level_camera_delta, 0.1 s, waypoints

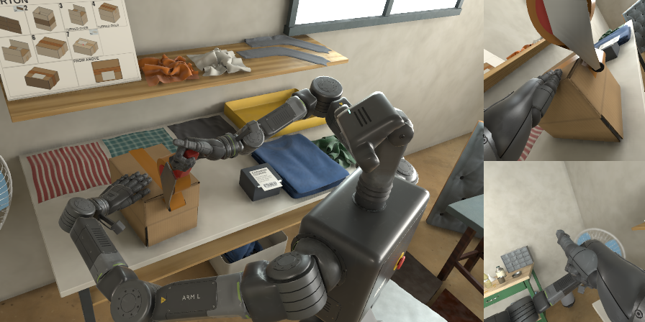R -83 604 737, -37 34 -86, -88 -42 20, 0, tips 67 94 80, 22 41 72, 5 37 68, -12 37 69, -29 51 81. L -239 871 882, 21 88 43, -38 47 -80, 28, tips 50 -106 74, 27 -145 95, 4 -154 102, -18 -148 94, -40 -124 84. Base. Camera 1805, 6 60 80, 99 -10 0

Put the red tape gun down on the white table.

R482486527491501493500t499501500i500500497m500503495r500502495l500500499 L501505500499500501501t505503502i500500500m501504505r500500500l500500500 B500500500
